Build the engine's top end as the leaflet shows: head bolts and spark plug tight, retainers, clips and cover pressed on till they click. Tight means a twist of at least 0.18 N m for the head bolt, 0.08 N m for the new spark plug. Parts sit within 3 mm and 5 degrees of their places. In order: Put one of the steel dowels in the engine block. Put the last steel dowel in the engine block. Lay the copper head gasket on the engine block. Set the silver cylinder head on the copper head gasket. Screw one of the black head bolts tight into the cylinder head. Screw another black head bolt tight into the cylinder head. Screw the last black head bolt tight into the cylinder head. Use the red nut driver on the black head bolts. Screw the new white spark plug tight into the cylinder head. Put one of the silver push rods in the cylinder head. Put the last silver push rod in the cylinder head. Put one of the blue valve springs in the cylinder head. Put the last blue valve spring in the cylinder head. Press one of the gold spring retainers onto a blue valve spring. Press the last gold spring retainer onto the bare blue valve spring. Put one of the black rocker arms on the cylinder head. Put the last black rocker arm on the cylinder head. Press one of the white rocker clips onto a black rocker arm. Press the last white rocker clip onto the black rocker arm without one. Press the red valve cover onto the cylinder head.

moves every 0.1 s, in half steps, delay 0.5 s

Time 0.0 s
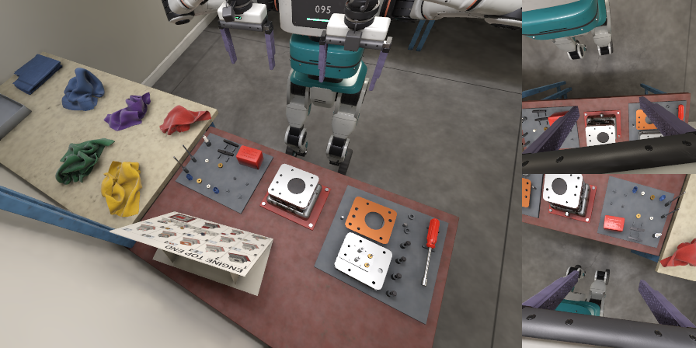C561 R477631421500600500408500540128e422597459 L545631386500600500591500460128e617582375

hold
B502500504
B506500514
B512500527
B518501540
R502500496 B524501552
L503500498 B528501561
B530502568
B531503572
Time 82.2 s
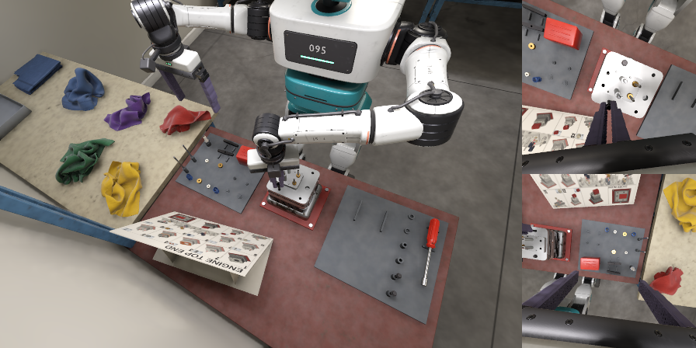C561 R435631384500600500413500549128e410595447 L491672330500600500600500502009e565596322

L500510500
L500510500
L500512500
L500512500
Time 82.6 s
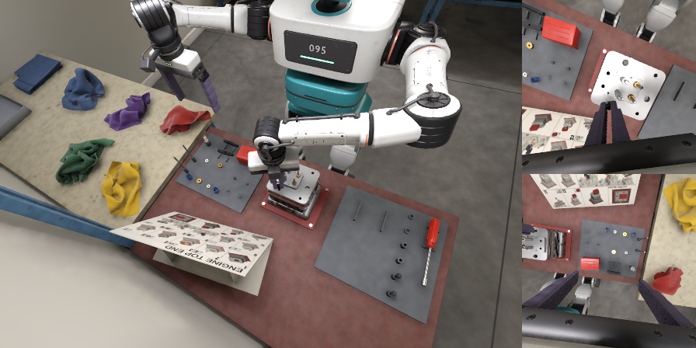C561 R435631384500600500413500549128e410595447 L491674330500600500600500502009e565597322

L500510500
L500510500
hold
hold
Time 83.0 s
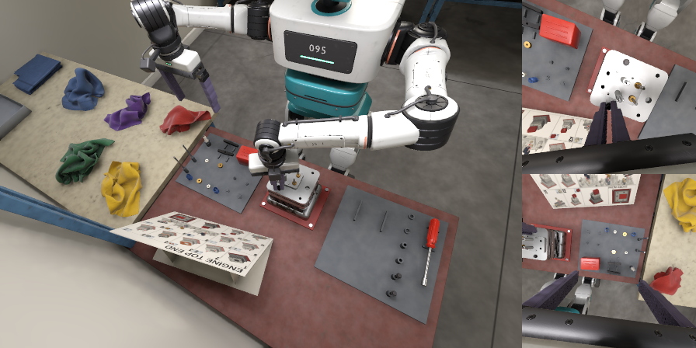C561 R435631384500600500413500549128e410595447 L491677330500600500600500502009e565599321

L502504499502550499500
L502504499500600500500e499506498
L500504500500616500500
L500502500499618498500
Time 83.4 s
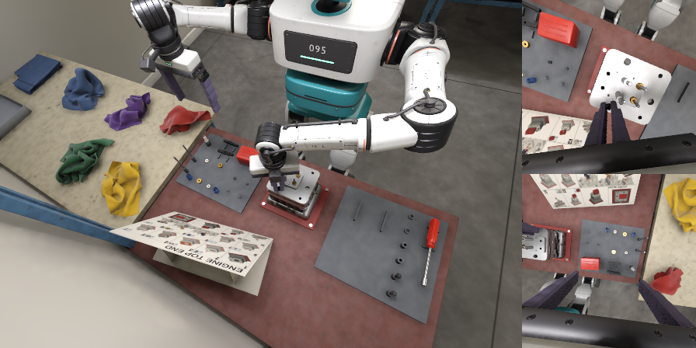C561 R435631384500600500413500549128e410595447 L491679330500600500600500502009e565600321

L500502500499618498500
L500502500500620500500e503510498
L500502500500618500500
L501502502500618500500e502504499
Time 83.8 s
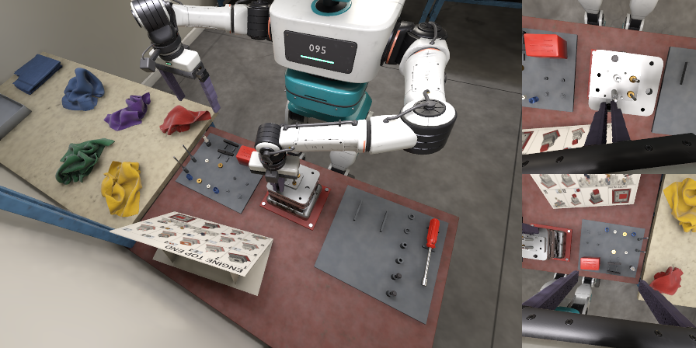C561 R435631384500600500413500549128e410595448 L491679330499600500589500455009e565601321

L501502502500618500500
L501502502502618499500
L501502502502618499500e502510499
L501502502500618500500
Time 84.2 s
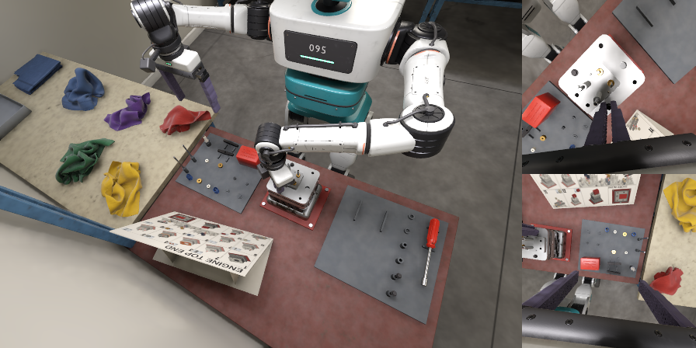C561 R435631384500600500413500549128e410595448 L491679330500600500520500402009e565604320

L501502502500618500500
L501502502500618500500e502506499
L501502502500618500500
L501502502500618500500
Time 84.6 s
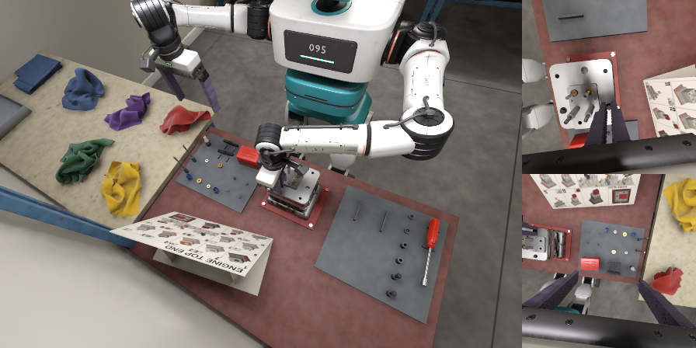C561 R435631384500600500413500549128e410595448 L491679330500600500436500423009e565605320

L501502502502618499500e500504500
L501502502500612497500
L503502500500584500500
L503502500500552500514
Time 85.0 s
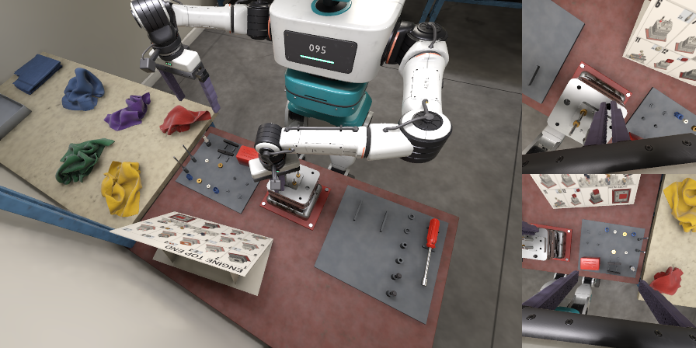C561 R435631384500600500413500549128e410595448 L491679330500600500400500502009e565607320

L503502500500524500506
hold
L503502500502500499500
hold
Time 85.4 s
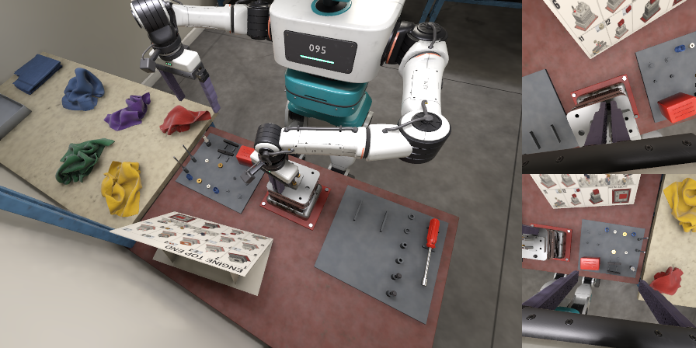C561 R435631384500600500413500549128e410595448 L491679330500600500435500576009e565608320

hold
L500498500500492500500
L500498500500450500500e498490501
L500496500500406500500
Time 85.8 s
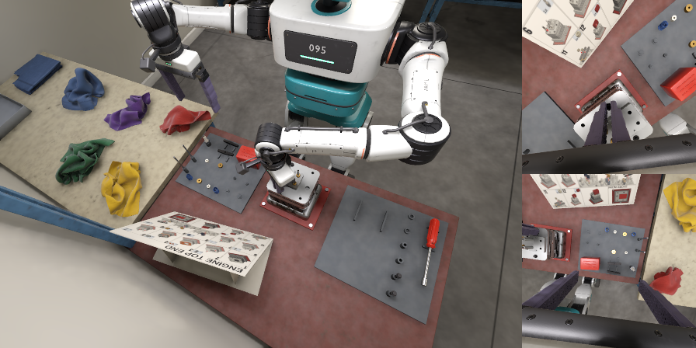C561 R435631384500600500413500549128e410595448 L491679330500600500449500586012e565608320

L500494500500386500500
L500492500500382500500e498488501
L500492500500382500500e498488501
L498496501500382500500e498492501
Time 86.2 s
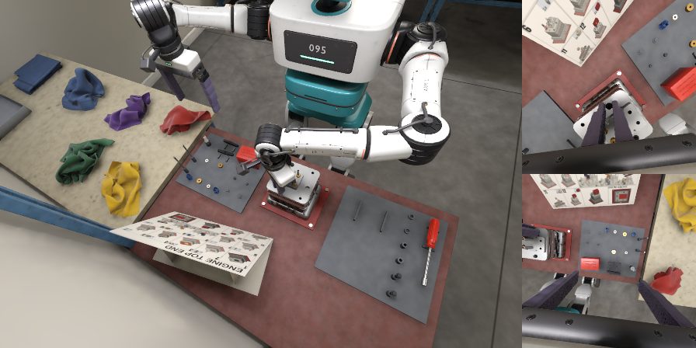C561 R435631384500600500413500549128e410595448 L491679330500600500443500582015e565608320

L500500500500382500500
L500500500500382500500e498492501
L500500500500382500500
L500498500500382500500e497488502
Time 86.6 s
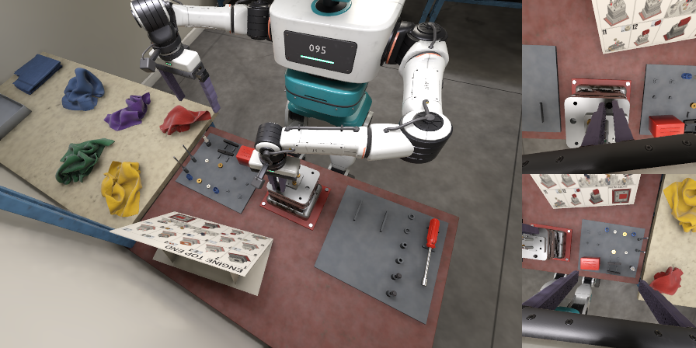C561 R435631384500600500413500549128e410595448 L491678330500600500401500510015e565606320

L500500500500382500500
L500500500500382500500e497490502
L500500500502384499500
L500500500502384499500e500488503
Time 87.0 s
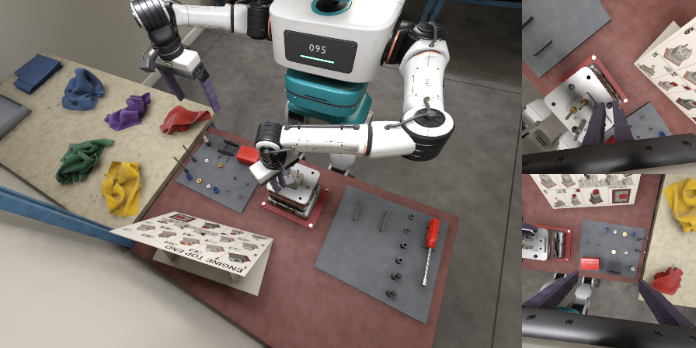C561 R435631384500600500413500549128e410595448 L491677330500600500430500428015e565604320

L500504500500382500500
L500504500498382501500
L500506500500382500500e500488503
L500506500500388500500
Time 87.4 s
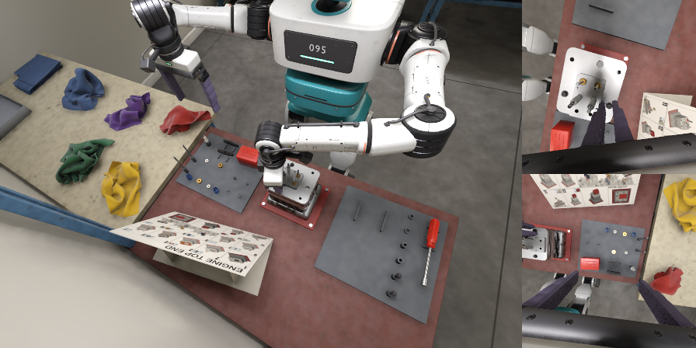C561 R435631384500600500413500549128e410595448 L491677330500600500513500401015e565602321

L498502501501416502500
L500500500501448502485
L502500499500476500500
L500500500500492500500
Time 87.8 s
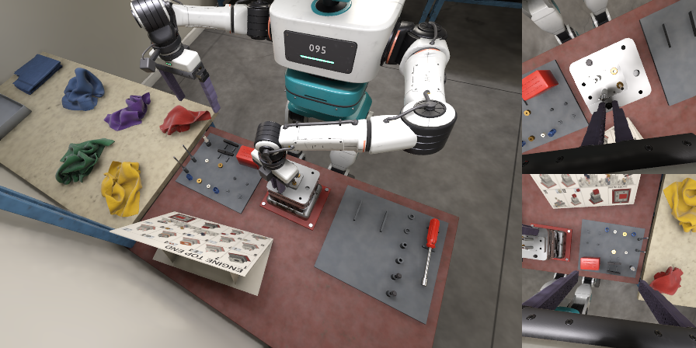C561 R435631384500600500413500549128e410595448 L491678330500600499585500448015e565600321

hold
hold
hold
hold
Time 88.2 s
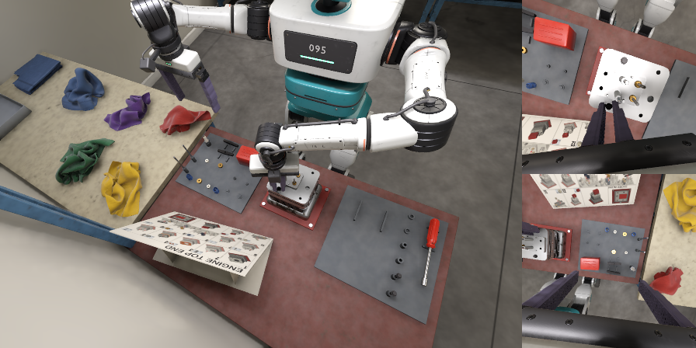C561 R435631384500600500413500549128e410595447 L491679330500600500600500500015e565599321

hold
L501500502500550500500
L501500502500600500500e499506498
L501500502499618498500
L501500502499618498500
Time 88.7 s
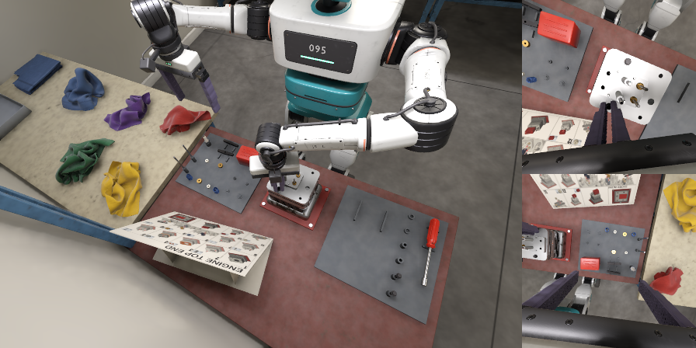C561 R435631384500600500413500549128e410595448 L491679330499600500600501502009e565599321

L501500502502618499500e499512498
L501500502502618499500
L501500502500618500500e502508499
L501500502500618500500
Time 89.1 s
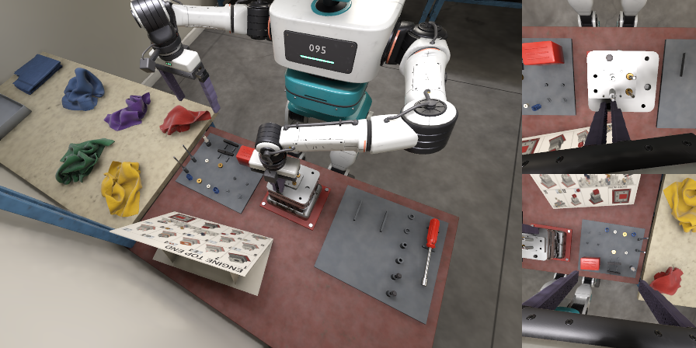C561 R435631384500600500413500549128e410595448 L491679330500600500584500445009e565601321

L501500502500618500500
L501500502500618500500e502504499
L501500502500618500500
L501500502500616500500
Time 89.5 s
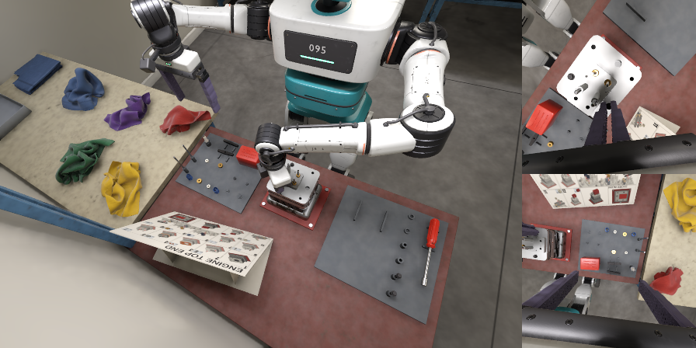C561 R435631384500600500413500549128e410595448 L491679330500600500509500400009e565603320

L501500502500616500500e502506499
L501500502500618500500
L501500502500618500500
L501500502500618500500e500502500
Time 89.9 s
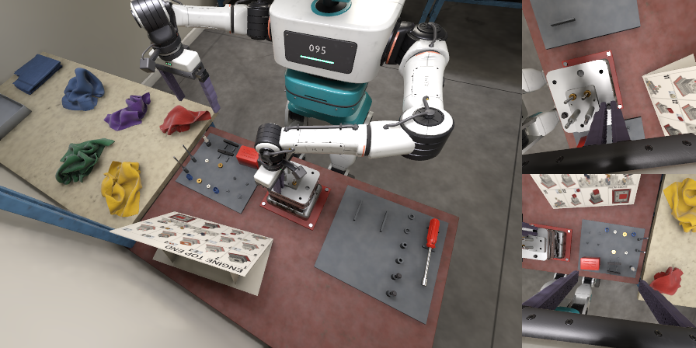C561 R435631384500600500413500549128e410595448 L491679330500600500428500431009e565605320

L501500502500618500500
L501500502500612500500
L501500502500584500500
L501500502500552500514
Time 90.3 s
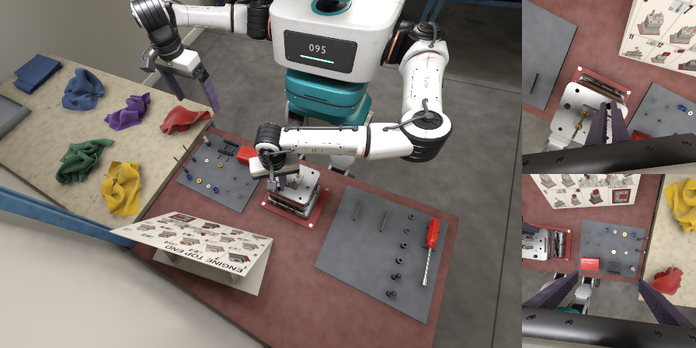C561 R435631384500600500413500549128e410595448 L491679330500600500401500513009e565607320

L501500502500526500506
hold
L501500502
hold
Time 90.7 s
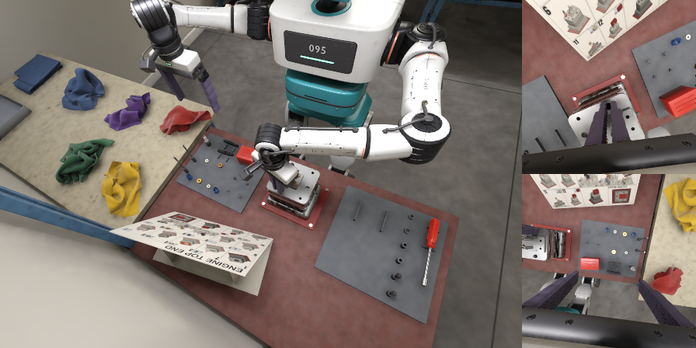C561 R435631384500600500413500549128e410595447 L491679330500600500439500580009e565608320

hold
L500500500502490499500
L500500500502450499500e498492501
L500498500500406500500
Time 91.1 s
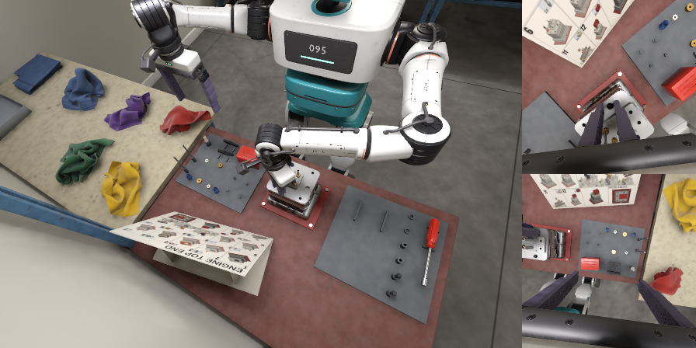C561 R435631384500600500413500549128e410595447 L491679329500600499449500586022e566608320

L500494500498386501500
L500492500500382500500e501484502
L499492498500382500500
L500496500500382500500
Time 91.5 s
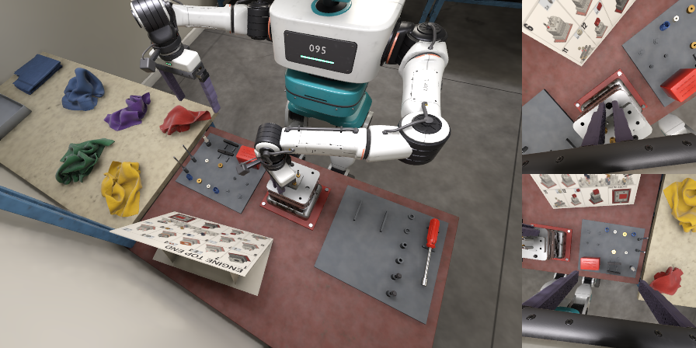C561 R435631384500600500413500549128e410595448 L491679330500600500436500577015e565608320

L500500500500382500500
L498500507501382502500e498492501
L496500508501382502500
L498500507503382500500e497490502
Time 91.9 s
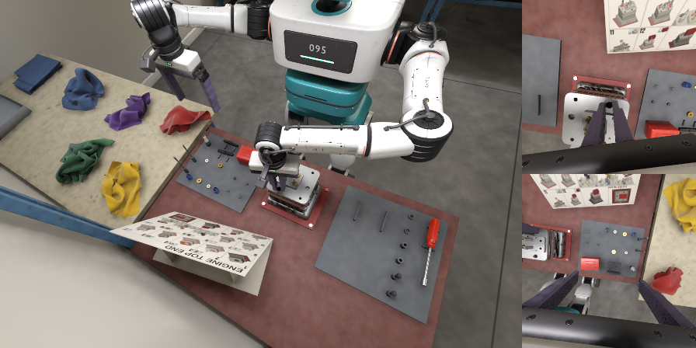C561 R435631384500600500413500549128e410595448 L491678330500600500400500499015e565605320

L500500503502382499500
L500500500500382500500
L500500500500382500500e501488502
L500500500500382500500
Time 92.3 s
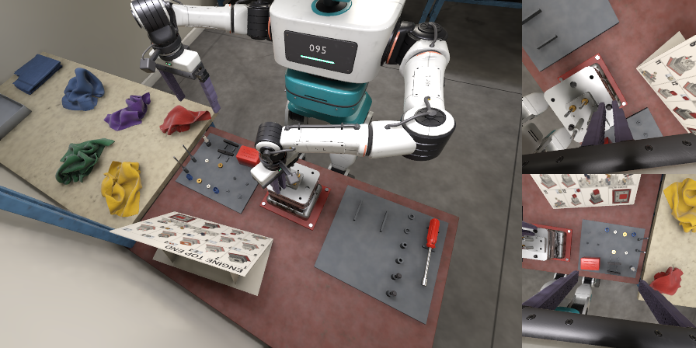C561 R435631384500600500413500549128e410595447 L491677329500600499430499428014e566605320

L500504500500382500500
L500506500500384500500e500488503
L500508500500384500500
L500504500500388500500
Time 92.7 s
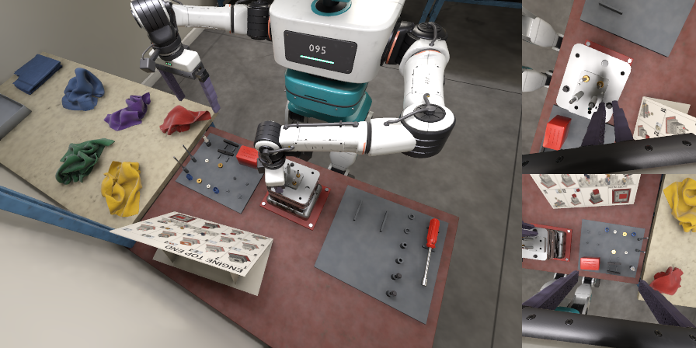C561 R435631384500600500413500549128e410595448 L491677330500600500524500403015e565602321

L500504500500414500500
L500502500500448500485e501492502
L500500500501476502500
hold
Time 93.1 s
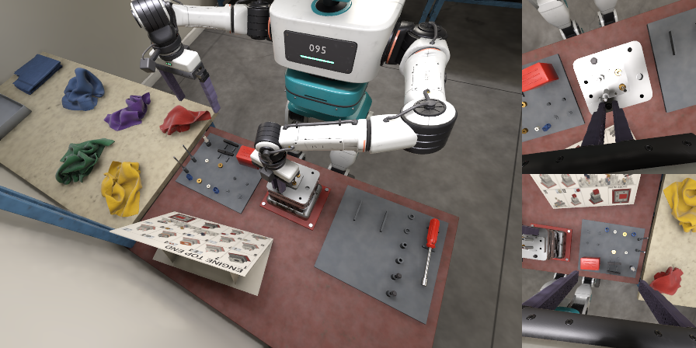C561 R435631384500600500413500549128e410595448 L491678330500600500590500457015e565600321

L500500500500500500500
hold
hold
hold
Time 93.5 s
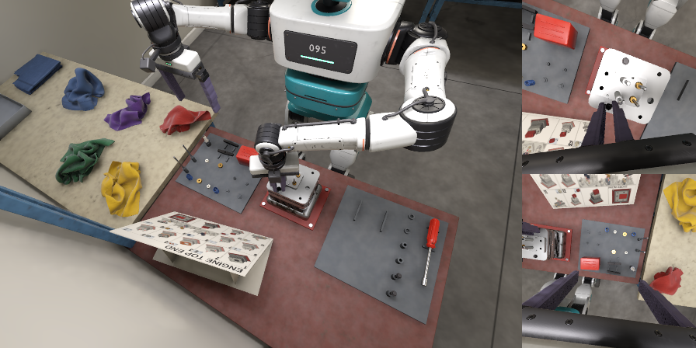C561 R435631384500600500413500549128e410595448 L491679330500600500600500501015e565599321

hold
L501500502500550500500
L501500502500600500500
L501500502499616498500e499510498
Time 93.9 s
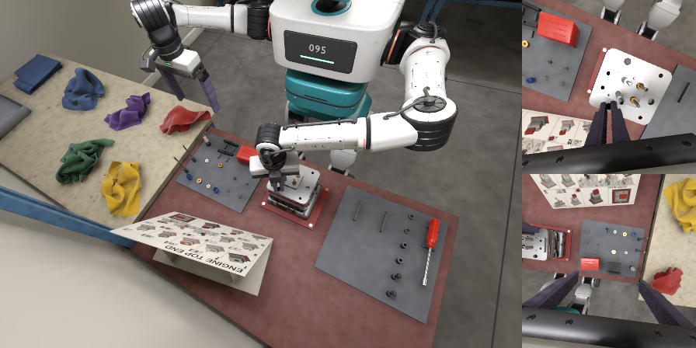C561 R435631384500600500413500549128e410595448 L491679330500600500600500502009e565599321

L501500502499618498500
L501500502500618500500e499508498
L501500502502618499500
L501500502500618500500
L501500502500618500500e502506499
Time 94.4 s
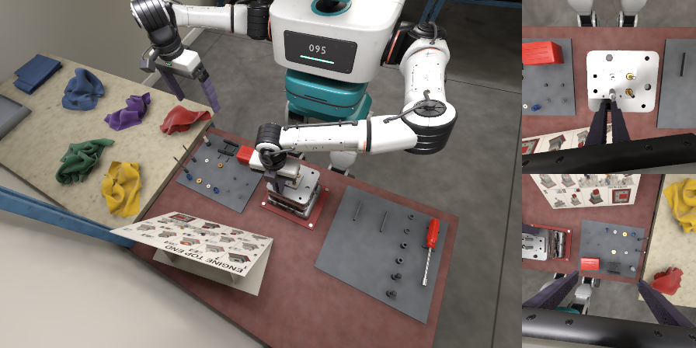C561 R435631384500600500413500549128e410595448 L491679330500600500584500445009e565601321

L501500502500618500500
L501500502499618498500
L501500502499618498500e497510500
L501500502500618500500
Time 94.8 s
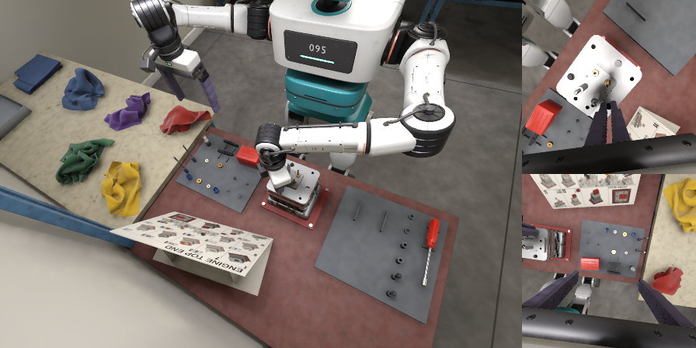C561 R435631384500600500413500549128e410595448 L491679330500600500509500400009e565604320

L501500502500618500500e502506499
L501500502500618500500
L501500502502618499500e500502500
L501500502502616499500
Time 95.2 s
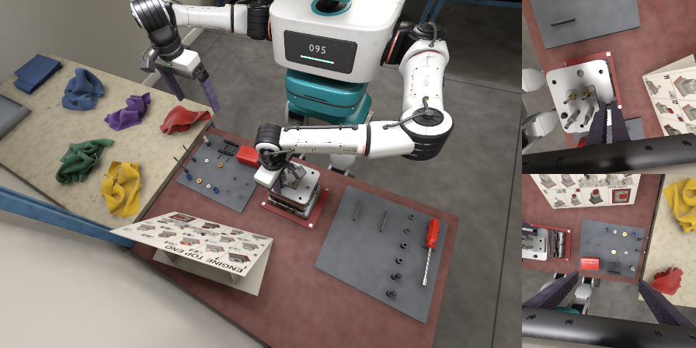C561 R435631384500600500413500549128e410595448 L491679330500600500428500431009e565605320

L501500502500616500500
L501500502500612500500
L501500502500586500500e500498500
L501500502500552500515
